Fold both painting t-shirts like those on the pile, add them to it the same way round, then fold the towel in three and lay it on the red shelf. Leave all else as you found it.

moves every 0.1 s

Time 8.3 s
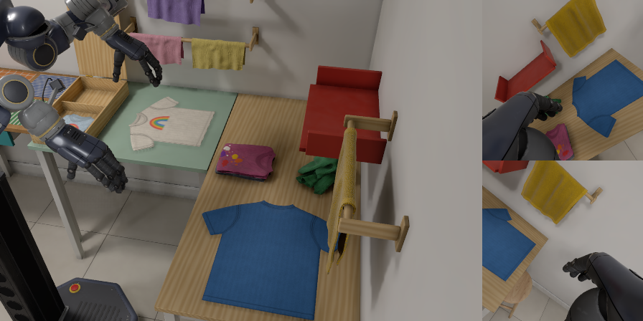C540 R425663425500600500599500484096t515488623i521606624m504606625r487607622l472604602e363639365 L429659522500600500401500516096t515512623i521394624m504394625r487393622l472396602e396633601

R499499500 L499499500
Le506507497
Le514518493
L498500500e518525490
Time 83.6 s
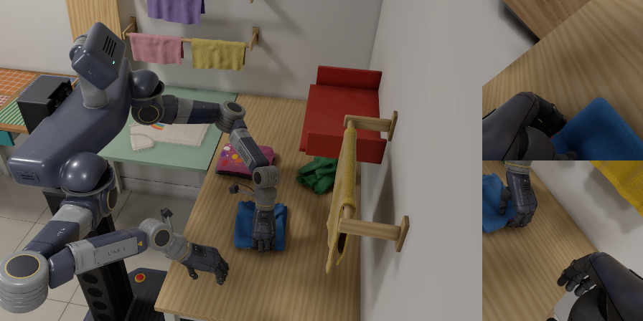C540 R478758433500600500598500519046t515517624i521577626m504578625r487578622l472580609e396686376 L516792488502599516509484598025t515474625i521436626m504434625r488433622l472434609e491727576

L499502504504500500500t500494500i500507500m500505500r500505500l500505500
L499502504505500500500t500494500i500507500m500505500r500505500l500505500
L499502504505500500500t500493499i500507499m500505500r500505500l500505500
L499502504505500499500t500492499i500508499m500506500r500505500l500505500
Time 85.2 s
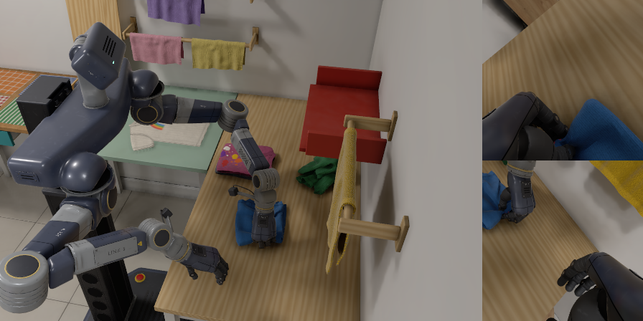C540 R478758433500600500598500519046t515517624i521577626m504578625r487578622l472580609e396686376 L516792492503595531508469595001t515466625i520451625m503449625r487452622l472451609e494723572

hold
hold
hold
Lt505464483m503510495
hold
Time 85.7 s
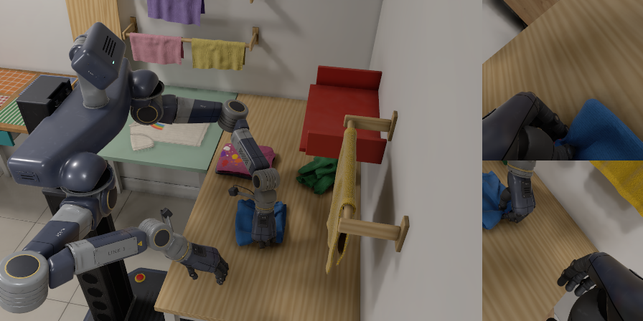C540 R478758433500600500598500519046t515517624i521577626m504578625r487578622l472580609e396686376 L516792492503595531508469595001t515466625i521451625m504449626r487452622l472451609e494723572

hold
hold
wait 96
L499494502499500500500
L499487504498500500500
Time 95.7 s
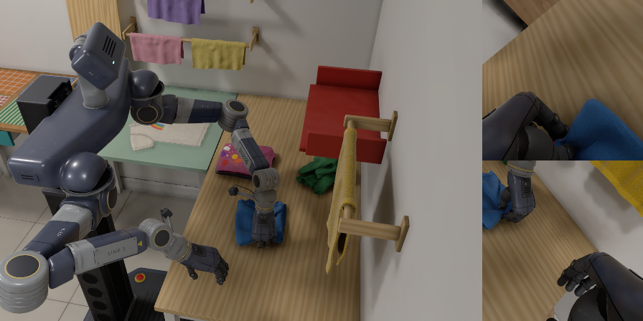C540 R478758433500600500598500519046t515517624i521577626m504578625r487578622l472580609e396686376 L516792492503595530509470595001t515466625i521450625m505449626r487452622l472451609e494723572

L499484505497500500500t504464483
L499482505497500500500
L499481505497499500500i498521490
L499480506496499500500
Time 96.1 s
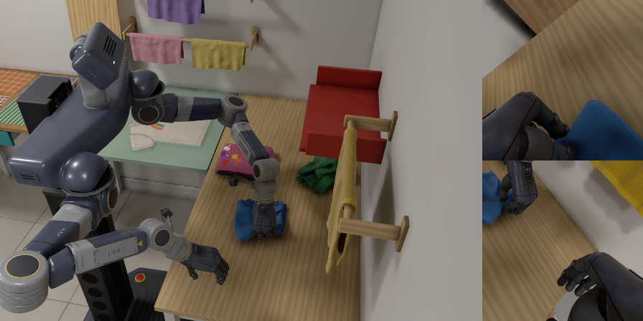C540 R478758433500600500598500519046t515517624i521577626m504578625r487578622l472580609e396686376 L516784494503597526508474596001t515465625i521450626m505449626r487453622l472451609e493721577

L500480507496499500500e497493513
L500479508496499501500m500511494e497492513
L499478509496499501500
L499477511496498500500
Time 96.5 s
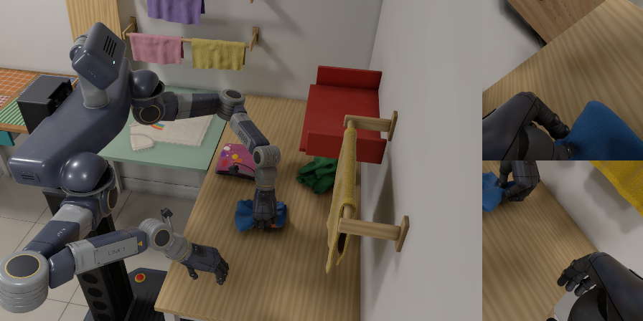C540 R478758433500600500598500519046t515517624i521577626m504578625r487578622l472580609e396686376 L517775497502598520507480598001t516465625i521450626m506449626r487453622l472451609e491718583

L500476514496497500500
L500476517496496500500
L500475519496496500500e490493520
L500475521495496500500e489492520
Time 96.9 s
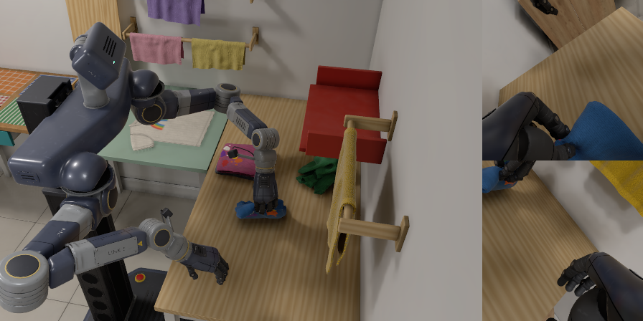C540 R478758433500600500598500519046t515517624i521577626m504578625r487578622l472580609e396686376 L517764503501599514501486599001t516465625i521450626m507449626r487453622l472451609e487716592

L500475522495495500500
L500475523495495500500
L500475523496493500500
L499476523497490500500
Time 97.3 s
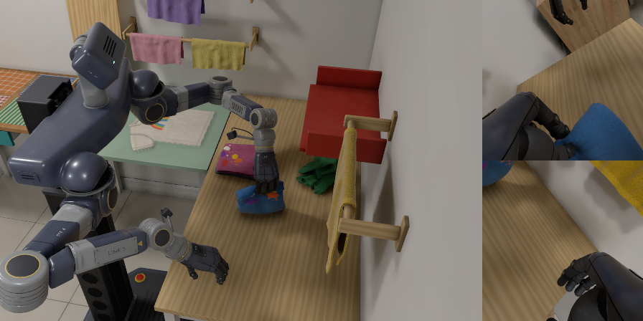C540 R478758433500600500598500519046t515517624i521577626m504578625r487578622l472580609e396686376 L517753513500600506492494600001t515465625i521450626m507449626r487453622l472451609e480714602

L498477525498488500500
L497478525498488500500e482490519
L498479524498489500500e481491519
L499480523498489500500e482493516
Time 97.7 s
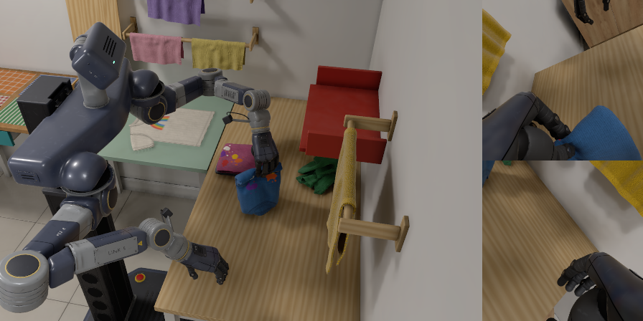C540 R478758433500600500598500519046t515517624i521577626m504578625r487578622l472580609e396686376 L517744524500600503475497597001t515465625i521450626m507448626r487453622l472451609e472711611

L500482520498489499500e484494513
L501484517498490500500e487494510
L501485515499490500500
L501486514500491500500
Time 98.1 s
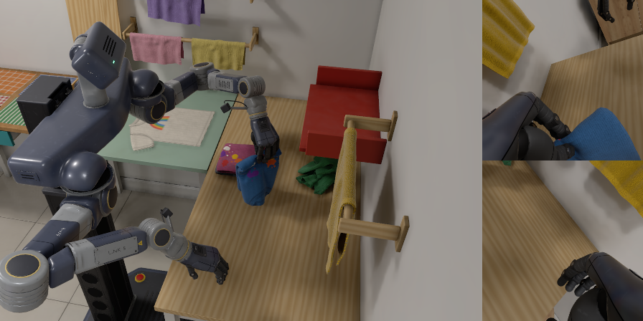C540 R478758433500600500598500519046t515517624i521577626m504578625r487578622l472580609e396686376 L517736531500600500459500591001t514465624i521450626m507448626r487453622l472451609e465708616

L501488512500491500500
L501489510500492500500
L500490510501492500500
L500491509501493500500
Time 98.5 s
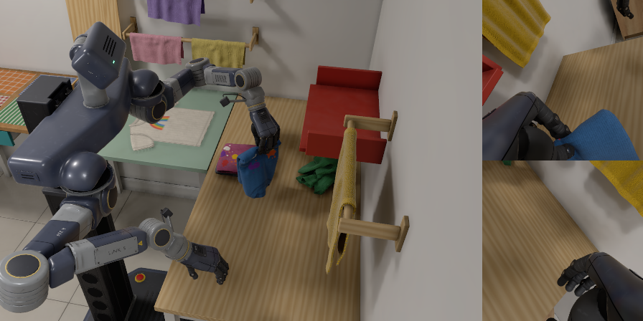C540 R478758433500600500598500519046t515517624i521577626m504578625r487578622l472580609e396686376 L518732536500600500448500585001t514465624i521450626m507448626r487453622l472451609e462705618

L500492508500493500500
L500492507500494500500
L500493506500494500500e496493503
L500494505500494500500e495491503
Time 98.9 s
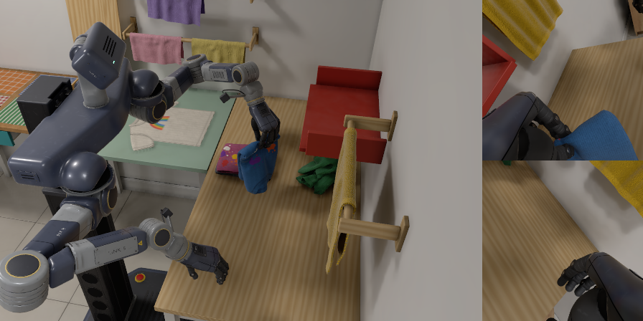C540 R479758433500600500598500519046t515517624i521577626m504578625r487578622l472580609e396687376 L519729539500600500440500580001t514465624i521450625m507448626r487453622l472451609e460702620

L500495503e499496501
L499498501e500499500
hold
hold
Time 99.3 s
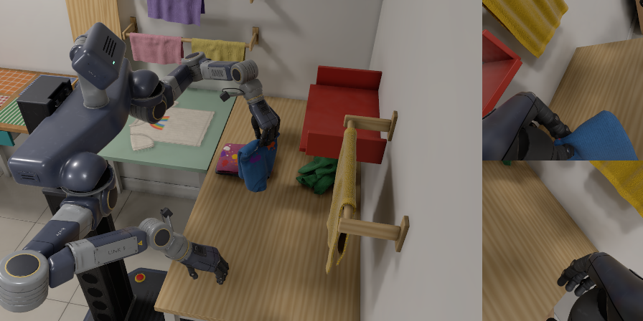C540 R478758433500600500598500519046t515517624i521577626m504578625r487578622l472580609e396686376 L519727540500600500438500578001t514465624i521450625m507448626r487453622l472451609e459701620

R499500501
hold
hold
hold
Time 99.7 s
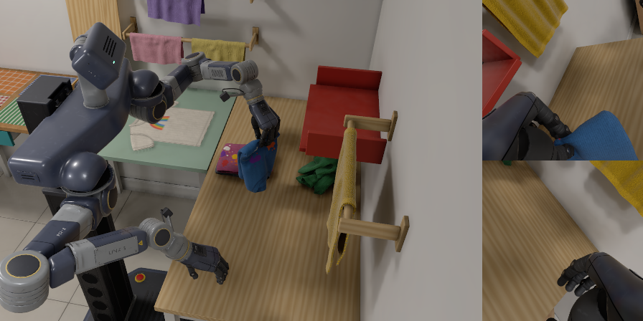C540 R479758433500600500598500519046t515517624i521577626m504578625r487578622l472580609e396687376 L519728540500600500438500578001t514465624i521450625m507448626r487453622l472451609e459701620

hold
hold
hold
hold
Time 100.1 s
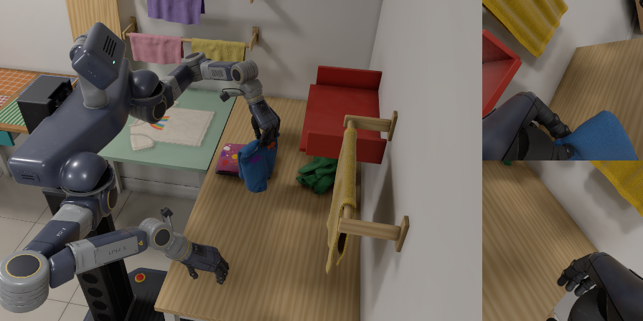C540 R479758433500600500598500519046t515517624i521577626m504578625r487578622l472580609e396687376 L519728540500600500438500578001t514465624i521450625m507448626r487453622l472451609e459701620

hold
hold
hold
hold
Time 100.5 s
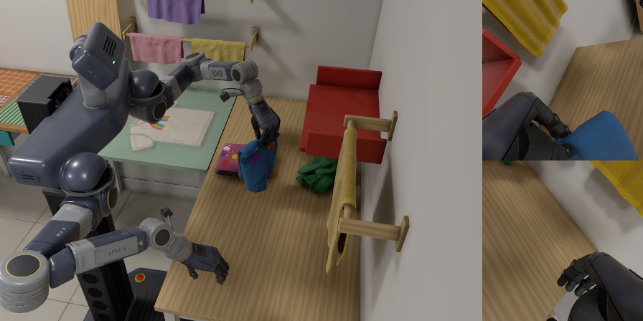C540 R479758433500600500598500519046t515517624i521577626m504578625r487578622l472580609e396687376 L519728540500600500438500578001t514465624i521450625m507448626r487453622l472451609e459701620

hold
hold
hold
hold
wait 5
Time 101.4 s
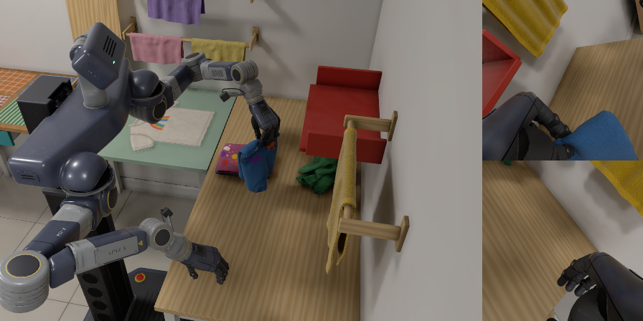C540 R479758433500600500598500519046t515517624i521577626m504578625r487578622l472580609e396687376 L519728540500600500438500578001t514465624i521450625m507448626r487453622l472451609e459701620

L499499504499497499500
L500499509499495498500
L501499512499494498500
L501498512499494498500
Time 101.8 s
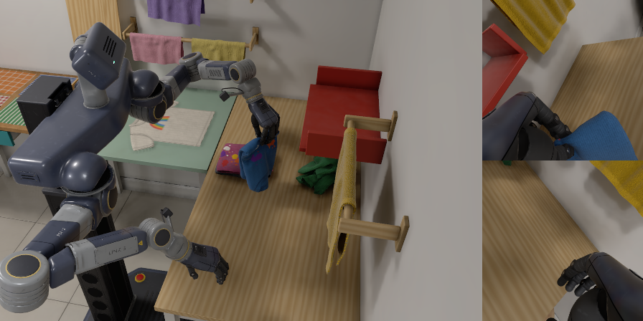C540 R478758433500600500598500519046t515517624i521577626m504578625r487578622l472580609e396687376 L519728543502600499433502574001t514465624i521450625m507448626r487453622l472451609e456702621

L501498512498494498500
L502499513498493498500
L502499515499492498500
L503499516499492498500e487502505
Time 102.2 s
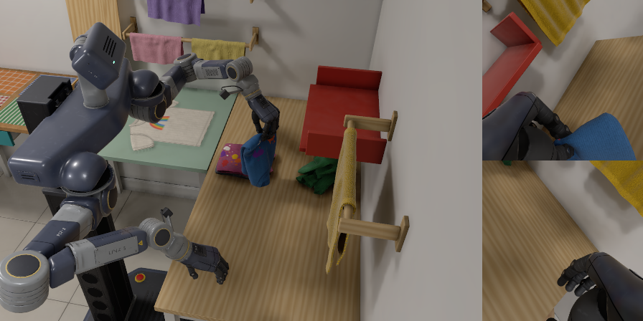C540 R479758433500600500598500519046t515517624i521577626m504578625r487578622l472580609e396687376 L521727549505600497426506567001t513465624i521450625m507448626r487453622l472451609e451704623

L503499517498492497500e486502504
L504499518498491497500e483504506
L504499520498490497500e486505503
L505499520498489497500e485506504
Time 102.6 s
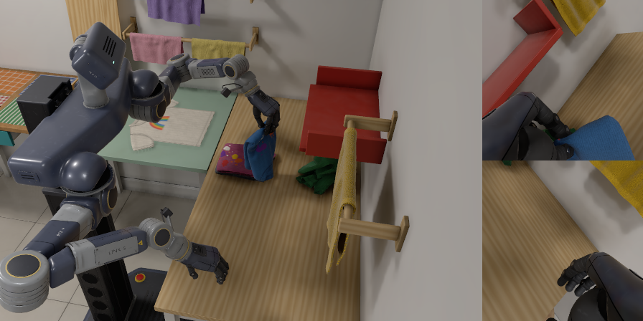C540 R478758433500600500598500519046t515517624i521577626m504578625r487578622l472580609e396687376 L523727557510599495418511556001t513465624i521450625m507448626r487453622l472451609e444706625

L506500521497489496500e484506503
L506500522497489496500e485506502
L507500522498490495500e485507502
L507501523498490494500
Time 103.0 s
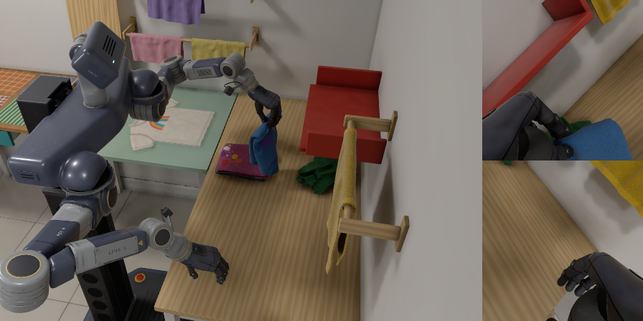C540 R478758433500600500598500519046t515517624i521577626m504578625r487578622l472580609e396687376 L527727567517598493411519541001t513465624i521450625m507447627r487453622l472451609e437709627

L508503524498491493500
L509505524498492493500
L510507522498492493500
L509508520498492493500e490515497
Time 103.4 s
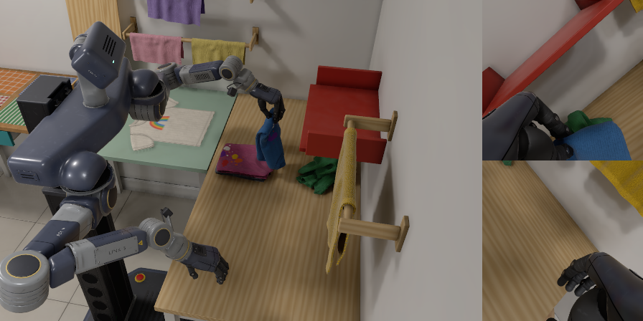C540 R478758433500600500598500519046t515517624i521577626m504578625r487578622l472580609e396687376 L532730577528596492408529528001t512464624i521450625m507447627r487453622l472451609e431716626

L508509516498493494500e491515497
L506509512498494494500e492515496
L505510508499495494500e492515496
L503511506499496495500
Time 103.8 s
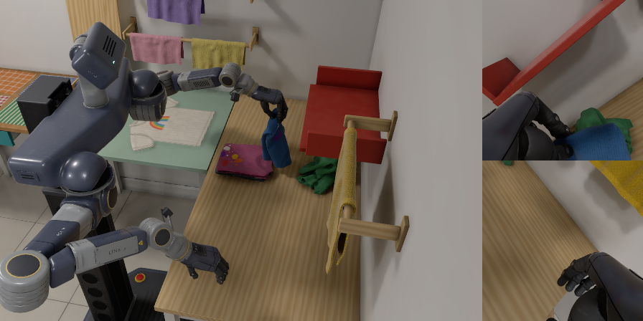C540 R479758433500600500598500519046t515517624i521577626m504578625r487578622l472580609e396687376 L536734583537592493409538518000t512464624i521450625m507447627r487452622l472451609e427723625

L502513504499497496500
L502515502500498496500
L502516501500499496500
L501515501500499496500
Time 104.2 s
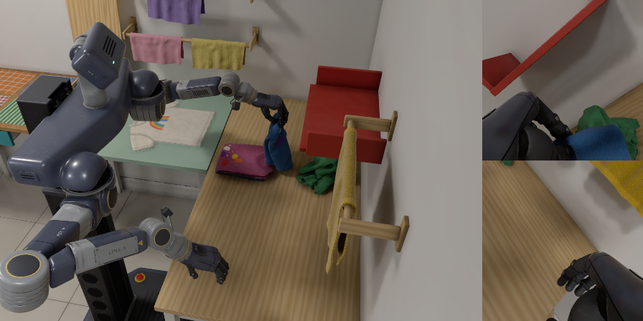C540 R479758433500600500598500519046t515517624i521577626m504578625r487578622l472580609e396687376 L538741584543590493411544515000t512464624i521450625m507447627r487452622l472451609e424731622

L500508501
L499502500
hold
hold
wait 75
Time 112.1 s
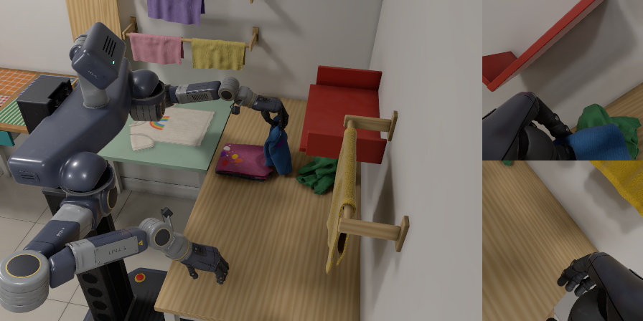C540 R479758433500600500598500519046t515517624i521577626m504578625r487578622l472580609e396687376 L538743584545589493412545514000t512464624i521450625m507447627r487452622l472451609e423733620

L494500501499500499500
L489501502499500498500
L486502502
L486503502499500498500
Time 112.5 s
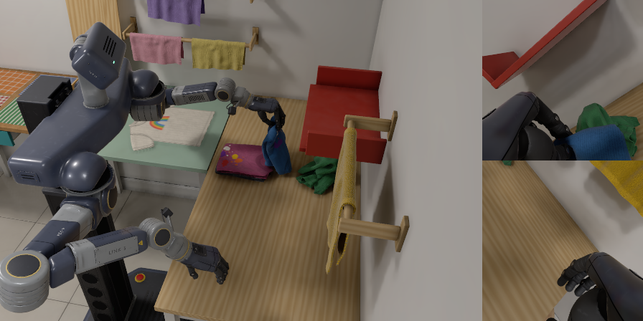C540 R478758433500600500598500519046t515517624i521577626m504578625r487578622l472580609e396687376 L534744585547588492413547514000t512464624i521450625m507447627r487452622l472451609e418735619

L486503502e484511491
L487502501500500498500e487521485
L489501501500500497500e497545466
L489503501e506557452
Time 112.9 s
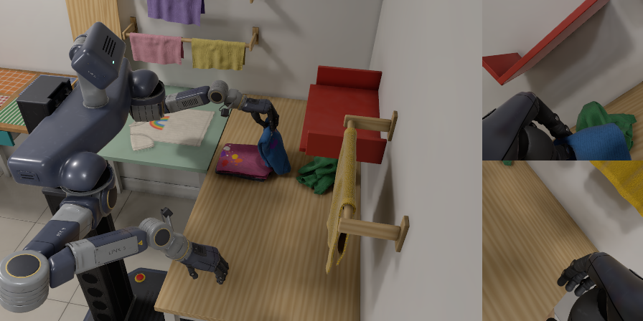C540 R478758433500600500598500519046t515517624i521577626m504578625r487578622l472580609e396687376 L529745586550586492415551514000t512464624i521450625m507447627r487452622l472451609e413747610

L489504502499500499500e506545455
L487504502499500499500e507537455
L483504503500500498500e508535447
L481506503500500497500e509531443
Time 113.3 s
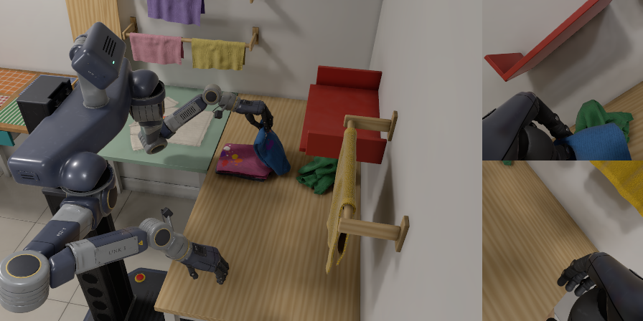C540 R479758433500600500598500519046t515517624i521577626m504578625r487578622l472580609e396687376 L524747587552585491416553513000t512464624i521450625m507447627r487452622l472451609e416766588

L480508503500500497500e509523445
L479509503499500497500e509517449
L479509503499500497500e509511453
L479511503500501497500e508506457
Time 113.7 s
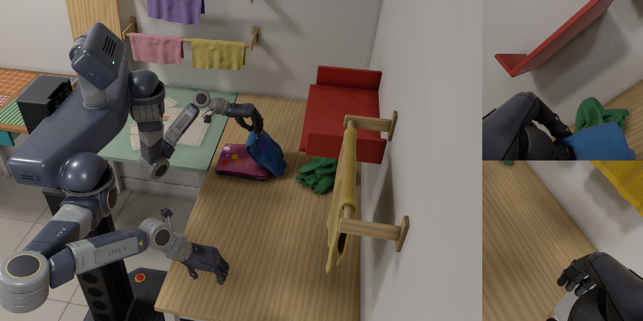C540 R479758433500600500598500519046t515517624i521577626m504578625r487578622l472580609e396687376 L515750588557582490419558512000t512464624i521450625m507447627r487452622l472451609e420774564

L479512503500501497500
L479512504499500497500
L480512504499500497500
L481514503500500498500
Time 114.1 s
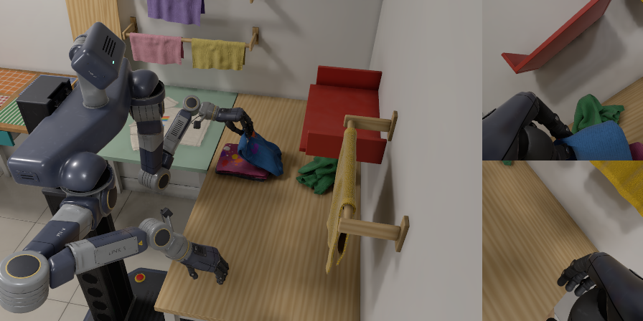C540 R478758433500600500598500519046t515517624i521577626m504578625r487578622l472580609e396687376 L506756589561579490422562512000t512464624i521450625m507447627r487452622l472451609e423774547

L482515503500500498500
L483516503499500498500
L484516503499500498500e500498486
L486515503500500498500e497498489
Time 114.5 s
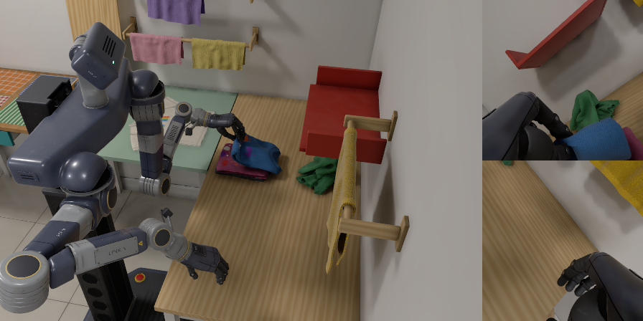C540 R479758433500600500598500519046t515517624i521577626m504578625r487578622l472580609e396687376 L499763591564576489425565512000t512464624i521450625m507447627r487452622l472451609e424773538

L487514502500500498500e498498491
L488514502e498498493
L490514502499500499500e497498495
L491513502e498498496
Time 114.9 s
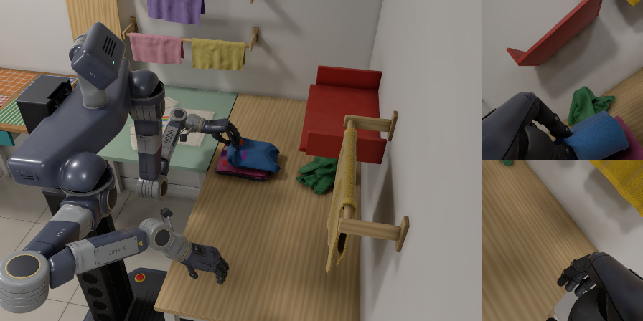C540 R478758433500600500598500519046t515517624i521577626m504578625r487578622l472580609e396687376 L494769591566575489426567511000t512464624i521450625m507447627r487452622l472451609e423772534

L492512502500500499500e499499496
L493512502e499499497
L493511502e498499497
L494510501499500499500e498499498
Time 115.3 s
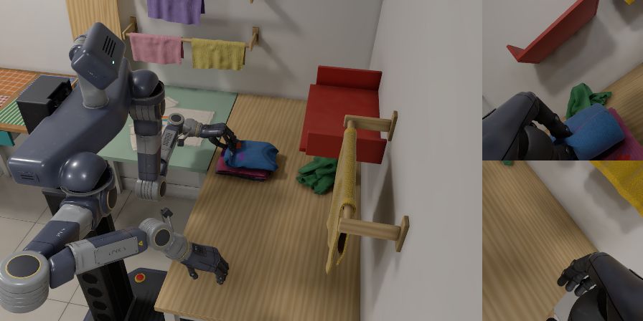C540 R479758433500600500598500519046t515517624i521577626m504578625r487578622l472580609e397687376 L491774592566574489427567512000t512464624i521450625m507447627r487452622l472451609e422772533

L494511501e498499498
L496508501
L498503501
L499501501500500500500
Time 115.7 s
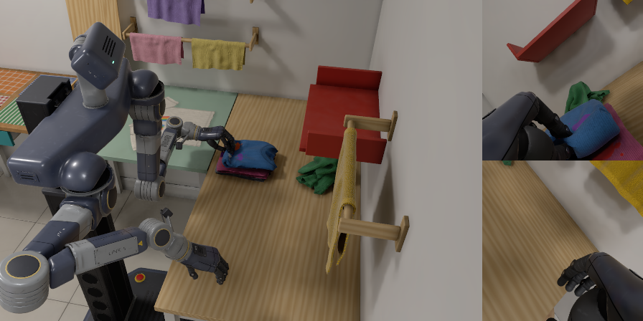C540 R478758433500600500598500519046t515517624i521577626m504578625r487578622l472580609e397687376 L490778592567573489428568511000t512464624i521450625m507447627r487452622l472451609e422772532

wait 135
L498500501
L497501501500500499500
L496502501
L495503501500500499500e496500499
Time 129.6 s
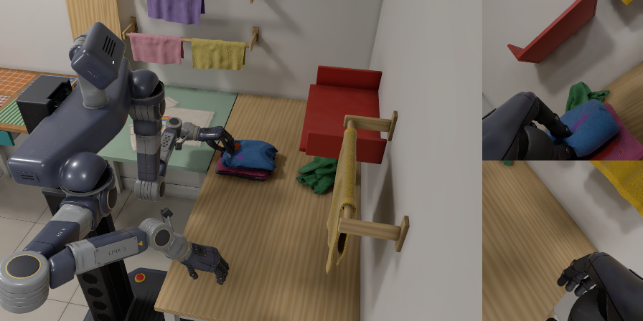C540 R479758433500600500598500519046t515517624i521577626m504578625r487578622l472580609e397687376 L489778592568573489428569511000t512464624i521450625m507446627r487452622l472451609e422772532

L494504501500500498500e496500499
L494504501e498499499
L495503501500500499500m498514493
L496502501
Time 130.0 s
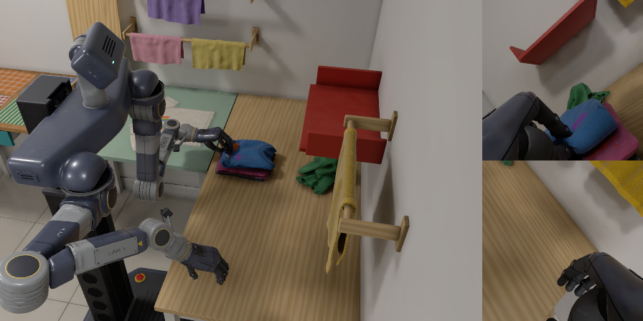C540 R478758433500600500598500519046t515517624i521577626m504578625r487578622l472580609e396687376 L488779592570571489430571512001t512464624i521450626m506446627r487451622l472451609e421771531

hold
hold
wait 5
L499500501
hold
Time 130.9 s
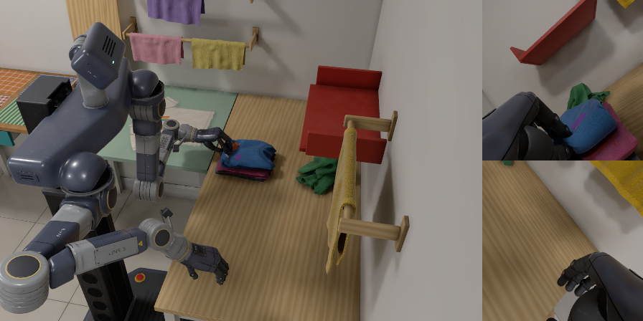C540 R478758433500600500598500519046t515517624i521577626m504578625r487578622l472580609e397687376 L487779592570571489430571512000t512464624i521450626m504447627r487451622l472451609e421771531

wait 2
L499501501t507468486i498519491m501512494r500500499l500499500
L499502501499500500500t505484494i500502499m501501497r499492501l498492501
Lt503506500i500484502m501489500r499477502l498481501
L498501502t503518501i500476501m501477501r500478500l500475500
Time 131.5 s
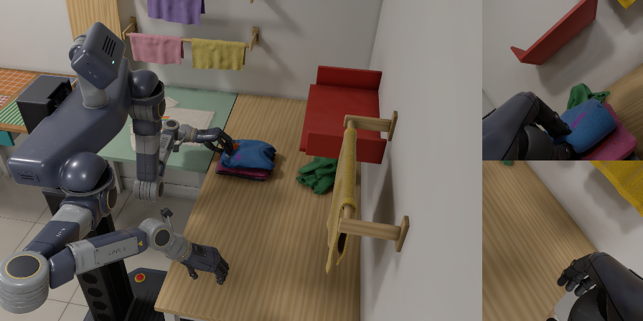C540 R478758433500600500598500519046t515517624i521577626m504578625r487578622l472580609e397687376 L487779592570571488430571511004t513463624i521445627m504443626r486442623l470443610e421771531

Lt502521501i499480499m500481499r501483499
L498500501t500514500i500487498r501492498
L497501501500500501500t500511500i500496499m500498498l501496499
L496501501t500510500
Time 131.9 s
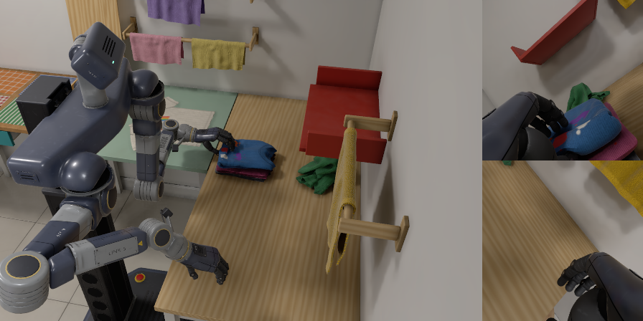C540 R478758433500600500598500519046t515517624i521577626m504578625r487578622l472580609e397687376 L486779592570571488430571511036t515476623i521425625m504424625r487425622l472424609e421771532

L494500502500500501500t500511501i500501500m500501500
L492500502500500502500
L491501502500500502500t499510501
L491501502500500502500
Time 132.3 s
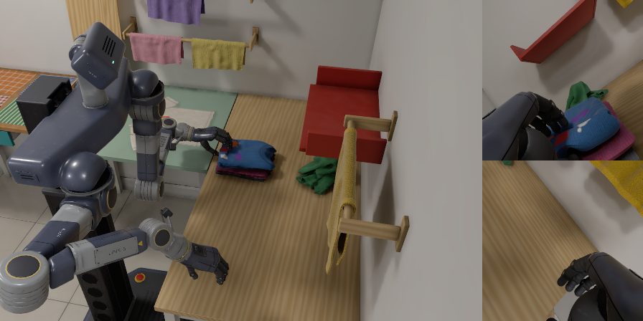C540 R478758433500600500598500519046t515517624i521577626m504578625r487578622l472580609e397687376 L484779593568572489429569511039t516479624i521425626m504425625r487425621l472423609e421771532

L490501502500500502500
L490500502500500502500t500503501
L490499502501500503500t500496500
L489499502501500503500t500494500e497501503
